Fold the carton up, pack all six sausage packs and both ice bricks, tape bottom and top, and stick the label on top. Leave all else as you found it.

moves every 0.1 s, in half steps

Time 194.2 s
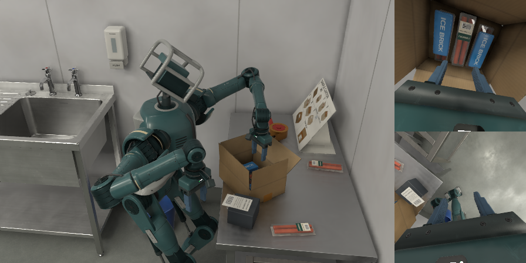C531 R492717494500600500433500426062e424689479 L565746612500600499451501587059e561682687

L550386510484450498524e472474538
L588426523476426497500e473500549
L619468531471410496500e477520552
L637496536468402495500e481528544
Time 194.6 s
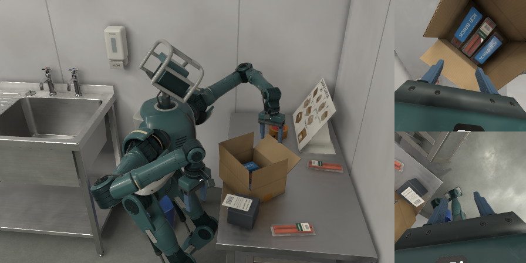C531 R492717494500600500433500426062e424689479 L579730616504599486421512560076e556681696

L639504540468400495500e486528533
L639506542469400494500e492520520
L641508543468402492500
L640522544468402492500
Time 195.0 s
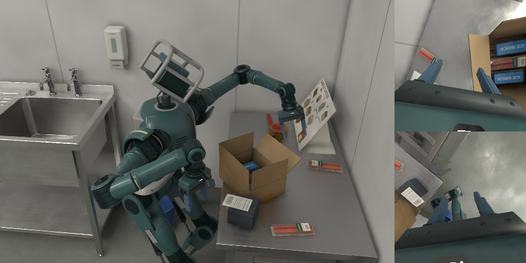C531 R492717494500600500433500426062e424689479 L612730625526592471404520479083e554685701

L633542544468400492500
L619568541468400492500
L606588537470404491500e523516473
L595602535473412492500e529520461
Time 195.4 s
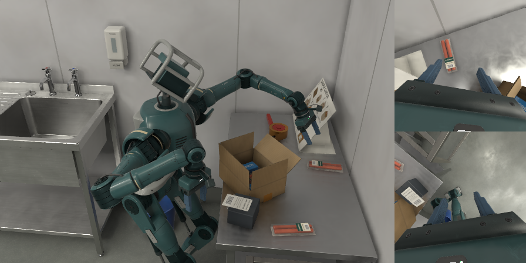C531 R492717494500600500433500426062e424689479 L638743634548585477444510418083e557689698

L586602532477426494500
L568588527485456496500
L549564516
L524534508
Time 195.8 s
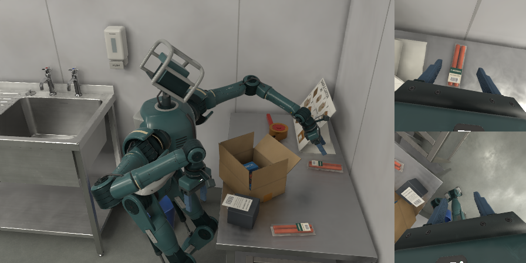C531 R492717494500600500433500426062e424689479 L653760640557581486476500403083e563696689

L508514502
hold
hold
L497512499
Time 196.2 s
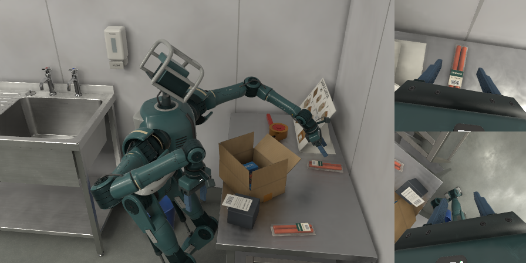C531 R492717494500600500433500426062e424689479 L654762640557581486476500403083e563697688

L493528500
L491546501
L489556502
L492560503
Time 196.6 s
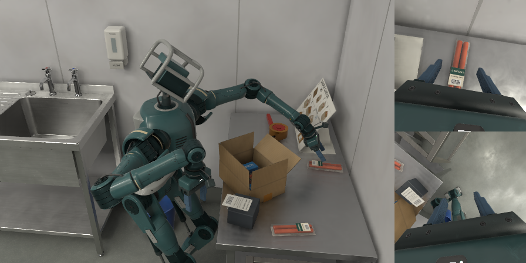C531 R492717494500600500433500426062e424689479 L652770640557581486476500403083e564700688

L494560502
L498552501
L500544500
L499540498e506510484
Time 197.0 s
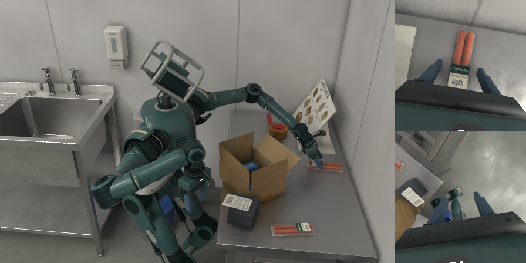C531 R492717494500600500433500426062e424689479 L652782640557581486476500403083e565705686

L498536501
L500522500
hold
L500510500501500502460
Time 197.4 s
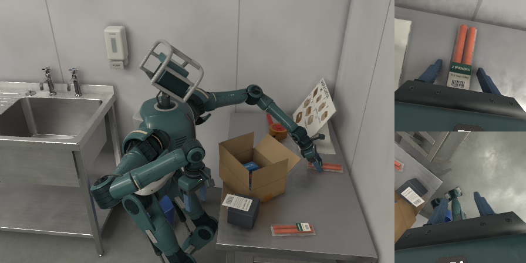C531 R492717494500600500433500426062e424689479 L652786640558580485476500403083e565706684

hold
hold
hold
hold
hold
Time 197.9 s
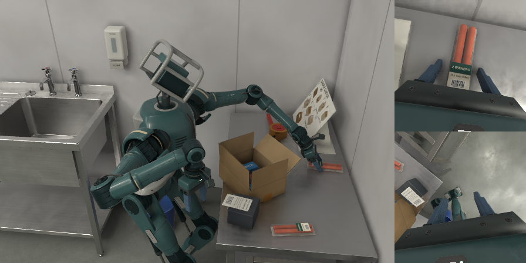C531 R492717494500600500433500426062e424689479 L652786640557581485476500403079e565706684

hold
hold
L501510504
hold
